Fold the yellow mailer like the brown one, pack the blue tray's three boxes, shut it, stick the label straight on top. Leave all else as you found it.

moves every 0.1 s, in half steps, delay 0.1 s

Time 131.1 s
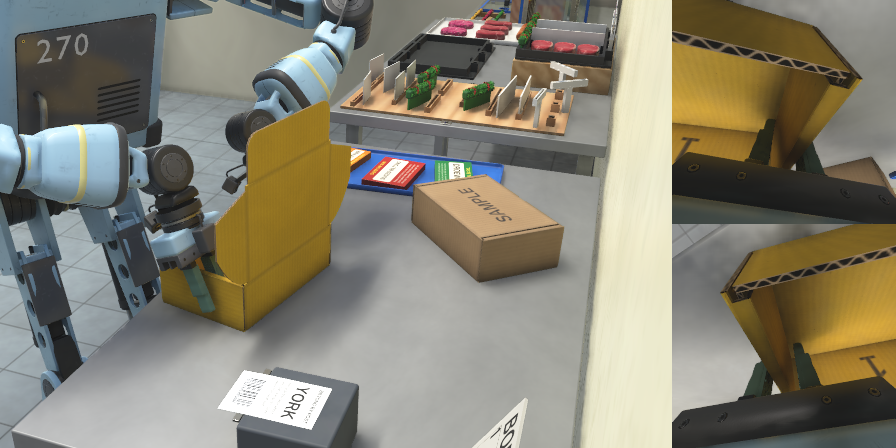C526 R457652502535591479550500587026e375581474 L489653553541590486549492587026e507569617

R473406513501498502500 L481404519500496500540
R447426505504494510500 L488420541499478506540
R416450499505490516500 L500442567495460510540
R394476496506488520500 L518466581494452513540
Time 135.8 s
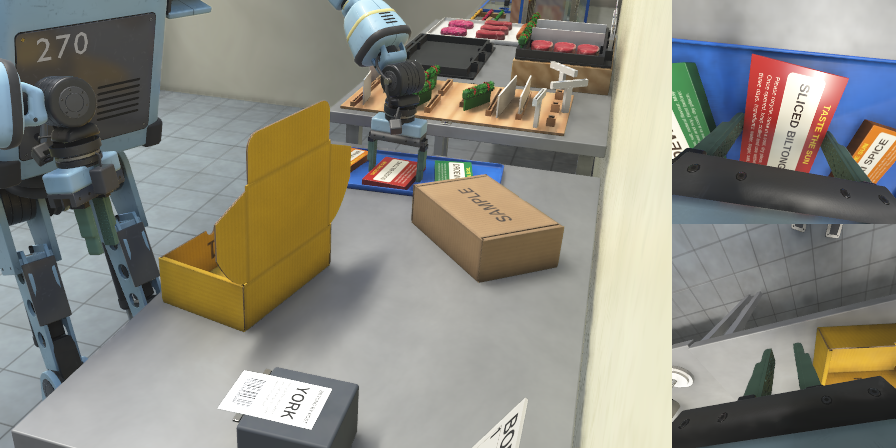C526 R418635502518598489536504593026e347567463 L537663646500600500408500539099e494559687

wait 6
L500500500500500500497
hold
L500500500500500500497
hold
L500478500
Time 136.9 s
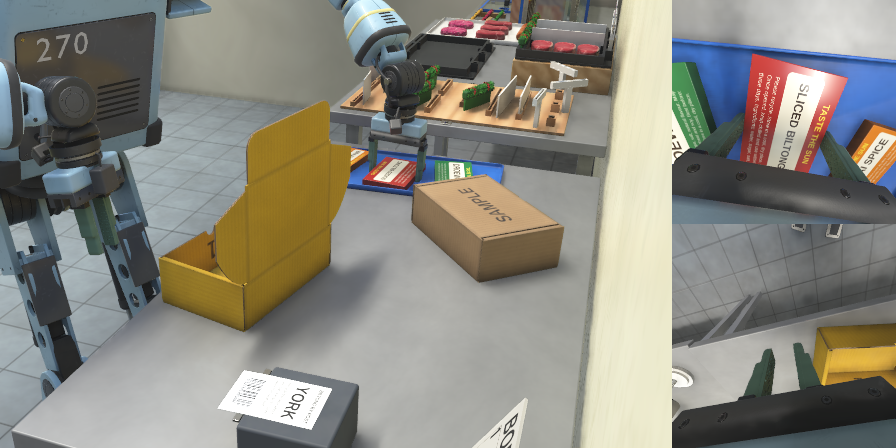C526 R418635502518598489536504593026e347567463 L537663646500600500408500539096e494559687

L500440500
L501414497
L496406493
L482420471
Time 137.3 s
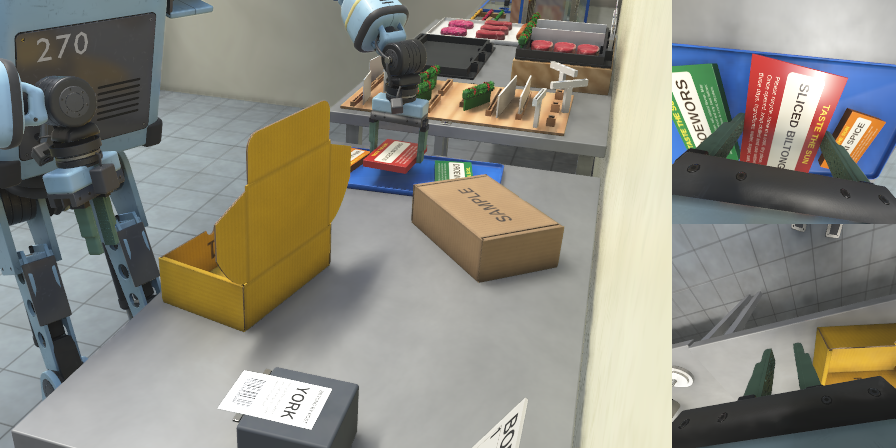C526 R418635502518598489536504593026e347567463 L537649645500600500408500539096e491557692

L460442440500502500500
L443468413500504500500
L432486401500504500500
L429498396500504500500
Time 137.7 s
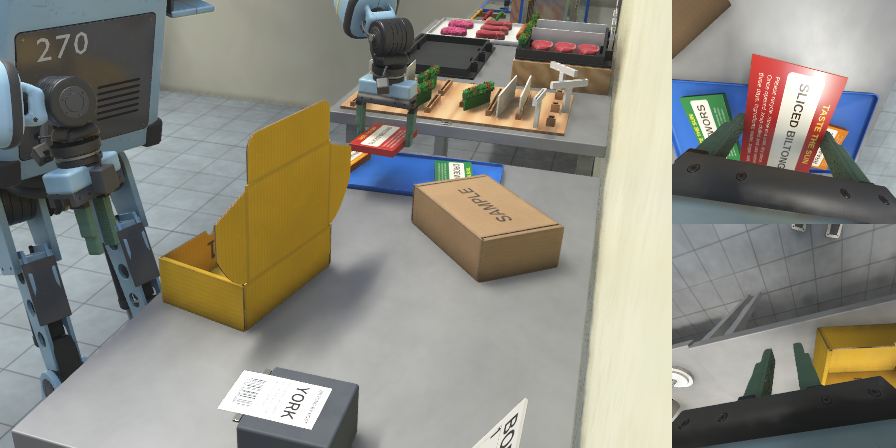C526 R418635502518598489536504593026e347567463 L525638628500600500409500541096e491555691

L429500396500506500500e544504442
L429500398500506500500e545502433
L430498397500504500500e546504423
L429500396500504500500e545508415
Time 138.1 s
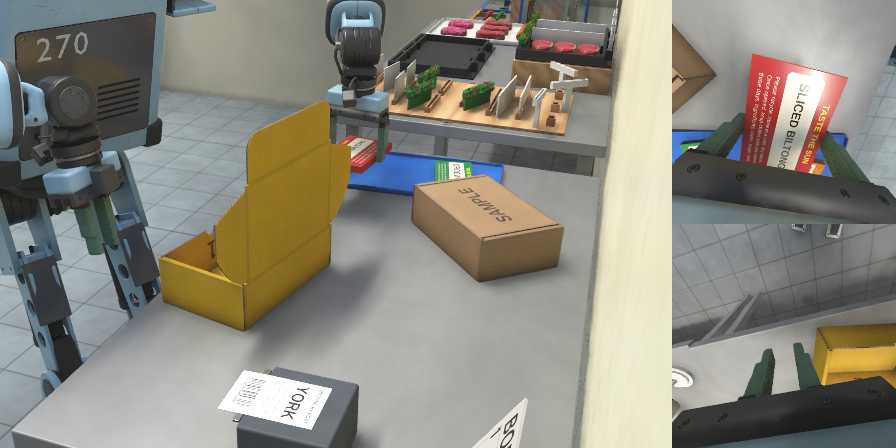C526 R418635502518598489536504593026e347567463 L510638605500600501410500544096e501557677

L431498395500506500500e542510402
L432498396500506500500e537510394
L431500395498504501500e529510385
L434500392497504499500
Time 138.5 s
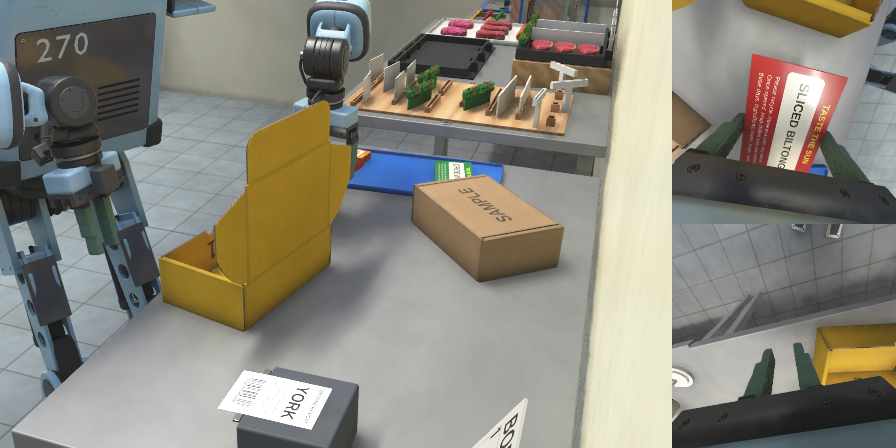C526 R418635502518598489536504593026e347567463 L494638582500600501412499548096e509559653

L437498393499506498500
L438500395
L437500393500504500500
L439500396e482508381
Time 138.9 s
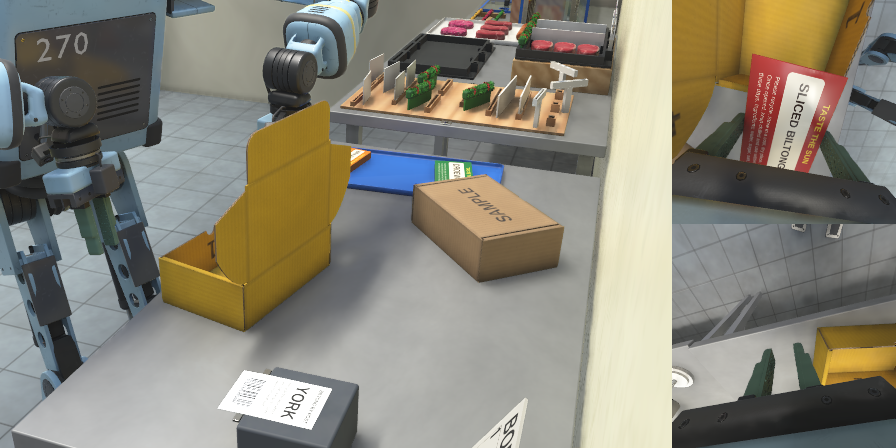C526 R418635502518598489536504593026e347567463 L482638561500600501413500550096e510561633

L441500400e474506388
L444498400e467508395
L442500402e459510401
L455498425497500499500
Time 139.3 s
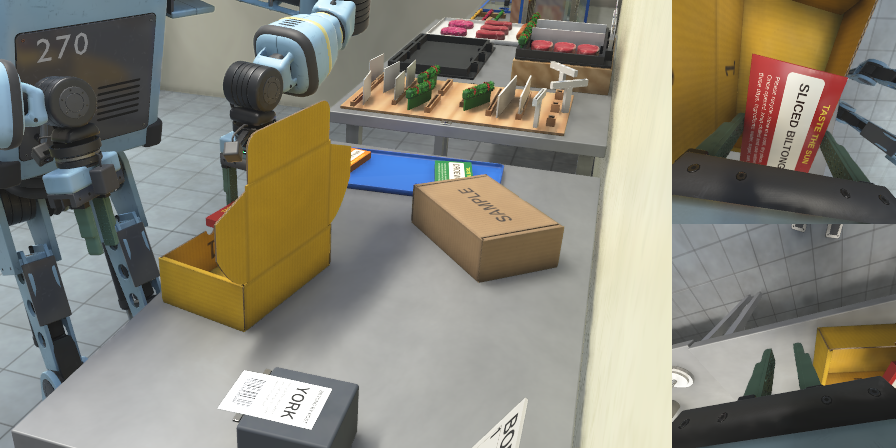C526 R418635502518598489536504593026e347567463 L469638539499600501414499551096e504564608

L479498466
L498500494
hold
hold
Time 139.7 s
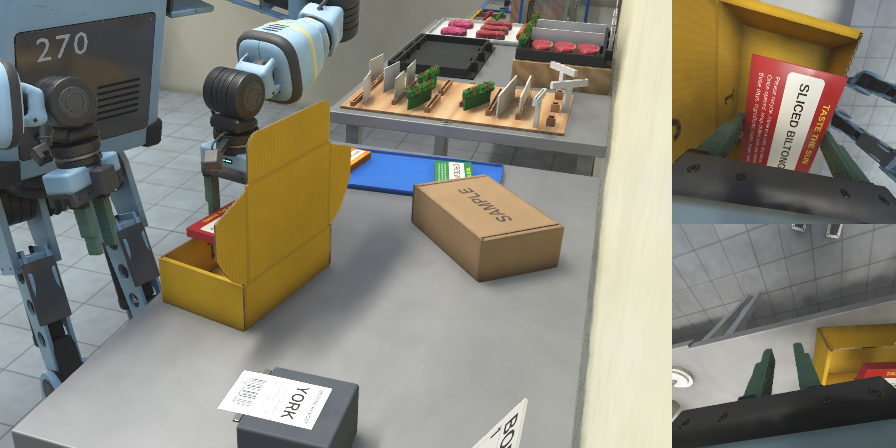C526 R418635502518598489536504593026e347567463 L464638532500600500414500551096e500565598

hold
L503538498
L508578497
L508596497
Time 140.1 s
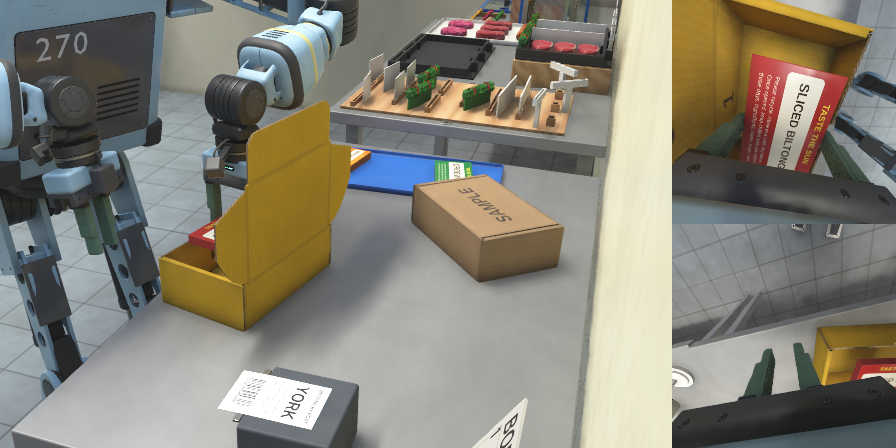C526 R418635502518598489536504593026e347567463 L465647532500600500414500551096e498569597

L508588495500502500500
L505568497
L502542499
L500520500
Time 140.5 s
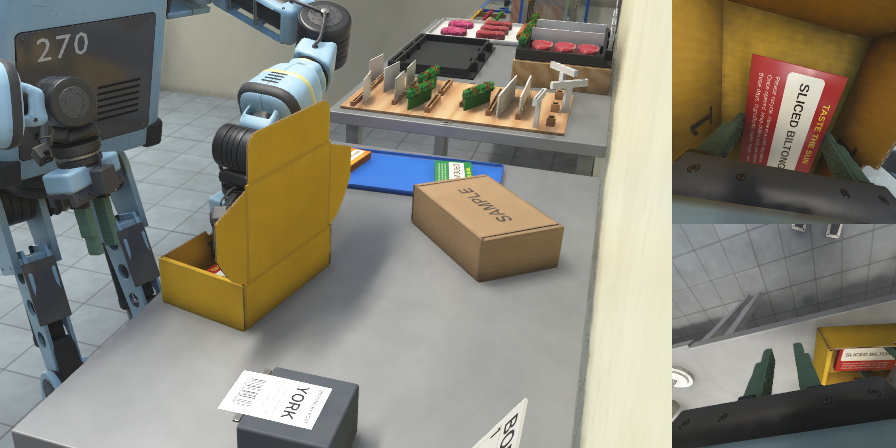C526 R418635502518598489536504593026e347567463 L467662531500600500414499551096e495578596

L500508500500500500513
hold
hold
hold
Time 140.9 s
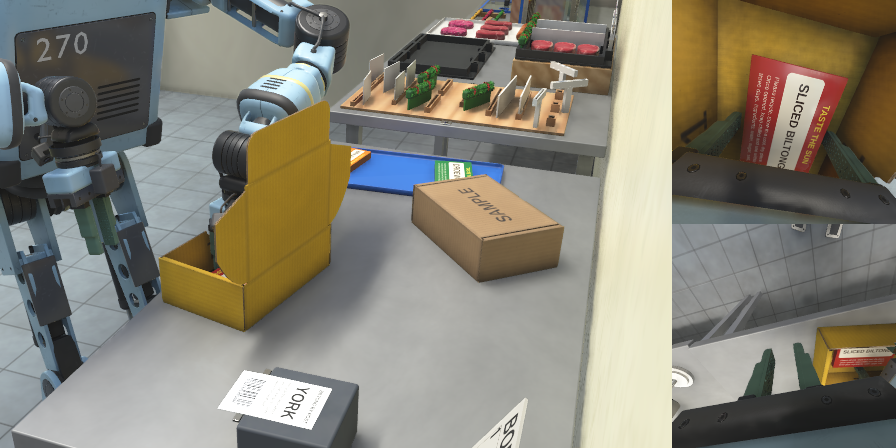C526 R418635502518598489536504593026e347567463 L467663531500600500414499551109e495578596

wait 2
L499454503
L498408504
L499390503
L503400512e523440514
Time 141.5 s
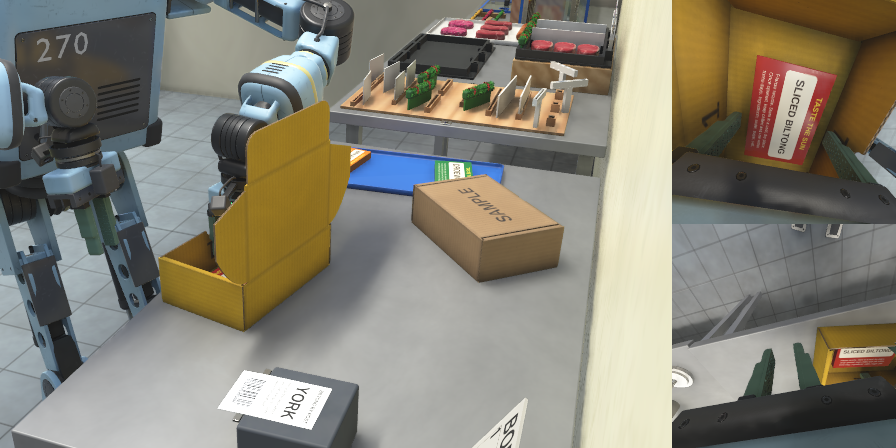C526 R418635502518598489536504593026e347567463 L466653531500600500414500551109e497573597

L524430549
L548464590
L561488615
L566496619501498502500
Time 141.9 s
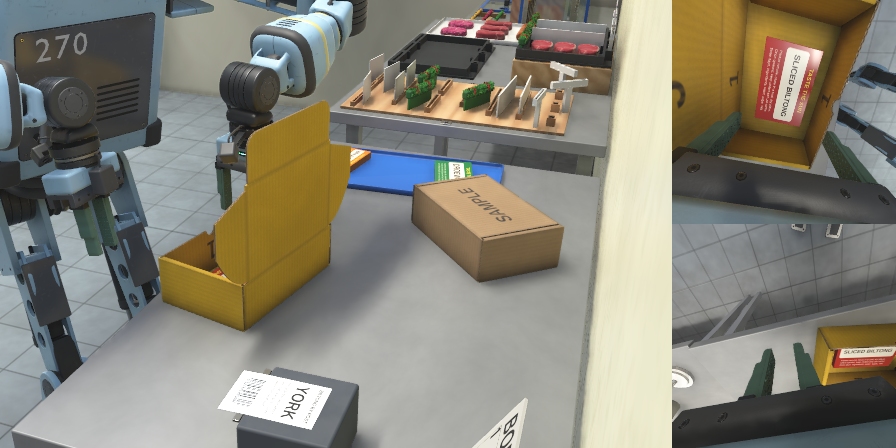C526 R418635502518598489536503593026e347567463 L473637545500600500414500552109e507562615

L565500618503494501500
L565500615504490500500e511482623
L567502614506486498500e502482619
L572500610506486498500e493484620
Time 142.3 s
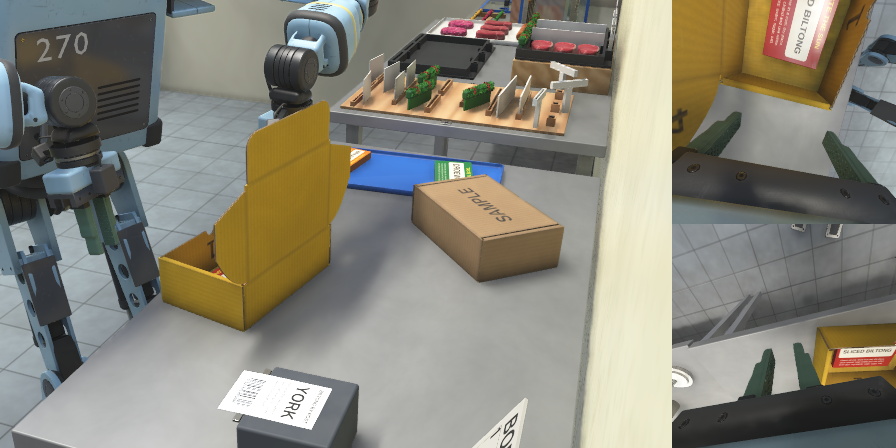C526 R418635502518598489536503593026e347567463 L486637567500600501412500548109e510560637

L582502604506486498500e486488608
L595500594504486500500e480488596
L603502584504486500500e479492575
L609502575506486498500e481494557
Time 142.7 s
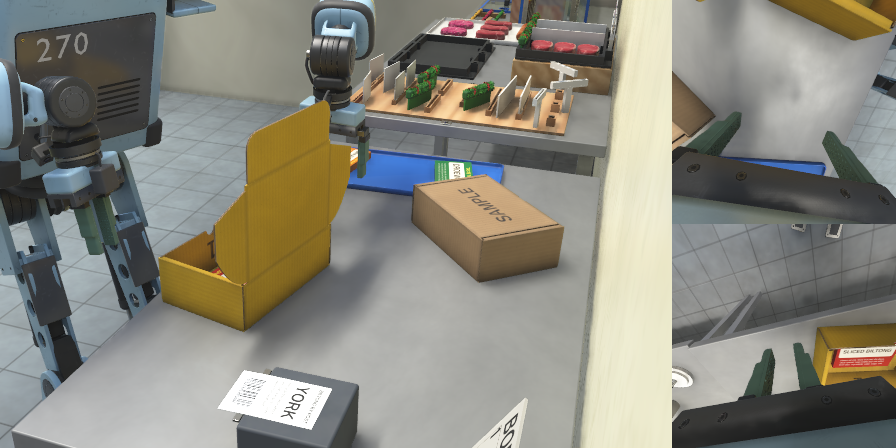C526 R418635502518598489536504593026e347567463 L507637593501600505407499537109e506557665

L611502571506486498500e485494540
L613504573506486498500
L614502572505486497500
L614502572505486497500
